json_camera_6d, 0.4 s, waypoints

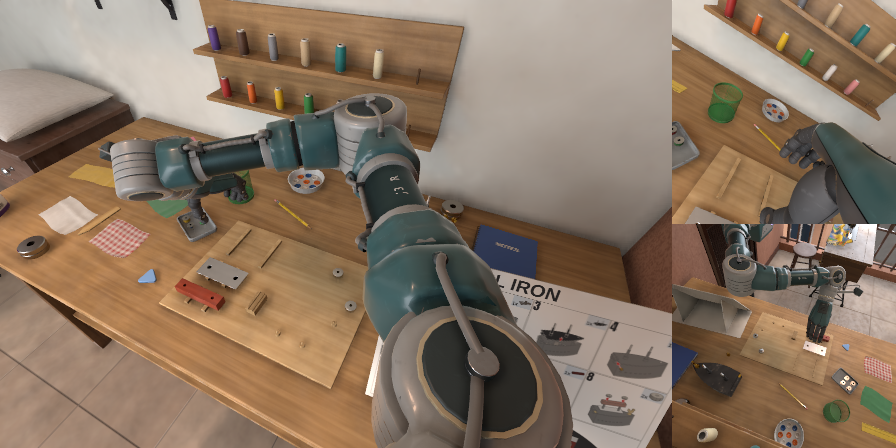R -246 -39 665, -7 58 81, 46 -70 54, 62, tips 15 8 125, 21 85 125, 4 85 125, -12 86 122, -28 88 110. Base. Head -60 45. Camera 659, 0 -71 -71
{"arm": {"position": [-0.246, -0.039, 0.665], "rotation": [-0.883, -0.413, 0.223, 0.465, -0.701, 0.541], "gripper": 0.062, "thumb": [0.015, 0.008, 0.125], "index": [0.021, 0.085, 0.125], "middle": [0.004, 0.085, 0.125], "ring": [-0.012, 0.086, 0.122], "little": [-0.028, 0.088, 0.110]}, "base": [0.000, 0.000, 0.000], "head": [-1.039, 0.779]}

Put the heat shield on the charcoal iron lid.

{"arm": {"position": [-0.283, 0.026, 0.703], "rotation": [-0.908, -0.287, 0.304, 0.418, -0.661, 0.623], "gripper": 0.062, "thumb": [0.015, 0.008, 0.125], "index": [0.020, 0.085, 0.126], "middle": [0.004, 0.086, 0.125], "ring": [-0.012, 0.086, 0.122], "little": [-0.028, 0.088, 0.110]}, "base": [0.000, 0.000, 0.000], "head": [-1.039, 0.780]}
